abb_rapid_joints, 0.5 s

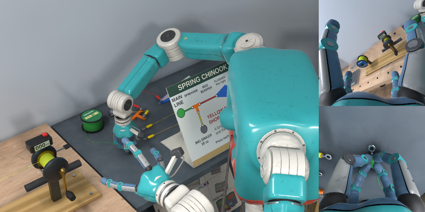R joints 68 48 -86 87 82 -72 52, 470 -256 13, -6 -6 -100, 100 2 -6, 8, tips 0 -10 121, 12 0 122, 0 12 122, -11 0 122. L joints 6 56 33 130 -75 56 -102, 394 322 431, 66 -75 -7, -74 -67 5, 126, tips 0 73 123, 73 0 123, 0 -73 123, -73 0 123. Torso joints 530. Base. Camera 278 1261 1258, 4 -82 -57, -100 -3 -3
T_ROB_R: MoveAbsJ [68.1,48.4,-85.7,87.1,82.2,-72.4,52.2], vmax, fine, tool0;
T_ROB_R: g_MoveTo 8.4;
T_ROB_R: Set_thumb [0.0,-9.9,121.2];
T_ROB_R: Set_index [11.8,0.0,121.8];
T_ROB_R: Set_middle [0.0,12.0,121.9];
T_ROB_R: Set_ring [-11.1,0.0,122.3];
T_ROB_L: MoveAbsJ [6.2,55.9,32.8,129.8,-74.7,56.2,-102.2], vmax, fine, tool0;
T_ROB_L: g_MoveTo 126.1;
T_ROB_L: Set_thumb [0.0,72.7,123.1];
T_ROB_L: Set_index [72.8,0.0,123.1];
T_ROB_L: Set_middle [0.0,-72.8,123.1];
T_ROB_L: Set_ring [-72.8,0.0,123.1];
Set_torso [529.9];
Set_base [0.0,0.0,0.0];

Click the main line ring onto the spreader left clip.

T_ROB_R: MoveAbsJ [60.8,59.6,-81.0,97.6,79.5,-54.4,45.3], vmax, fine, tool0;
T_ROB_R: g_MoveTo 0.6;
T_ROB_R: Set_thumb [0.0,1.6,114.2];
T_ROB_R: Set_index [-9.3,0.0,107.8];
T_ROB_R: Set_middle [0.0,-8.6,108.4];
T_ROB_R: Set_ring [10.4,0.0,107.8];
Set_base [0.2,-0.1,0.0];
